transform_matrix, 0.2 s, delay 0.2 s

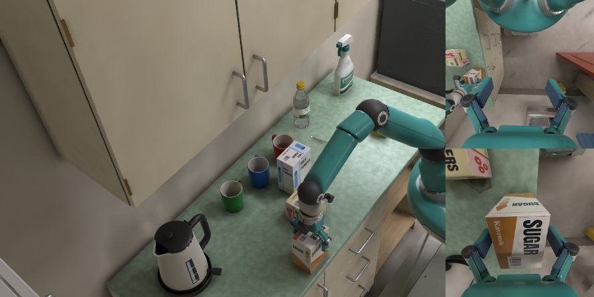R 540 -354 112, 0 0 -100, 0 100 0, 96. L 304 -21 456, 0 0 -100, 0 100 0, 96. Camera 1307 178 1488, -47 -53 -71, -65 75 -12
right matrix: -1.000 0.000 0.004 0.540 0.000 1.000 0.002 -0.354 -0.004 0.002 -1.000 0.112; gripper: 0.096
left matrix: -1.000 0.000 -0.001 0.304 0.000 1.000 -0.001 -0.021 0.001 -0.001 -1.000 0.456; gripper: 0.096

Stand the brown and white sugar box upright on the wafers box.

right matrix: -1.000 0.000 0.000 0.540 0.000 1.000 0.002 -0.354 0.000 0.002 -1.000 0.112; gripper: 0.039
left matrix: -1.000 0.000 0.000 0.303 0.000 1.000 0.000 -0.021 0.000 0.000 -1.000 0.456
